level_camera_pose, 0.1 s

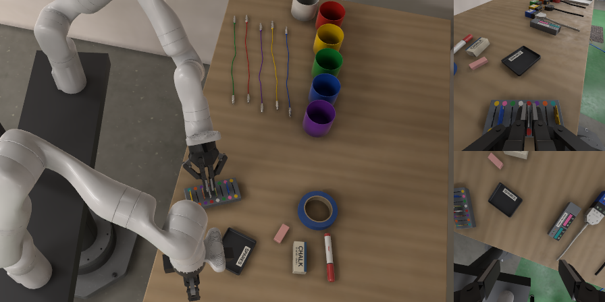R -37 1221 340, 2 100 3, 16 3 -99, 85. L 0 1366 636, 18 73 -66, -97 0 -25, 6. Camera 1450, 3 88 47, 100 -4 0
R491805335502600503516503401085 L500841409518573434403500475006

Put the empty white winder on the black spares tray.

L500842409517573434403500475008
